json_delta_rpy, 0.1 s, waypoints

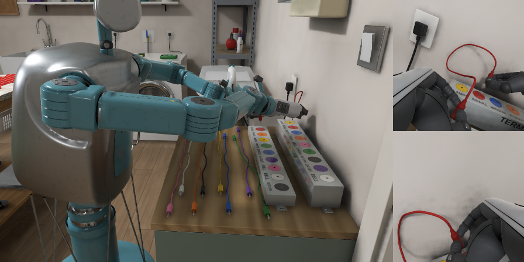R 720 156 112, 42 77 -48, 88 -47 2, 2, tips 17 34 106, 18 57 108, 7 45 63. L 617 199 80, 46 -78 -43, -87 -50 -4, 2, tips 17 -34 106, 18 -57 108, 6 -45 63. Base. Camera 445 -842 436, -7 93 -37, 100 7 0

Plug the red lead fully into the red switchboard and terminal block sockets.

{"right": {"position": {"x": 4.8, "y": -1.3, "z": -10.4}, "rotation": {"roll": -0.9, "pitch": 0.0, "yaw": 0.1}, "grip": 0.00, "thumb": {"thumb_x": 0.2, "thumb_y": 5.5, "thumb_z": -3.0}, "index": {"index_x": 1.0, "index_y": -6.4, "index_z": -3.8}, "middle": {"middle_x": 0.0, "middle_y": 0.0, "middle_z": -0.1}}, "left": {"position": {"x": 1.8, "y": -0.4, "z": -7.8}, "rotation": {"roll": 1.1, "pitch": 0.1, "yaw": 0.0}, "grip": 0.00, "thumb": {"thumb_x": 0.0, "thumb_y": -4.0, "thumb_z": -1.5}, "index": {"index_x": 1.0, "index_y": 5.0, "index_z": -2.5}, "middle": {"middle_x": 0.0, "middle_y": 0.0, "middle_z": -0.1}}}
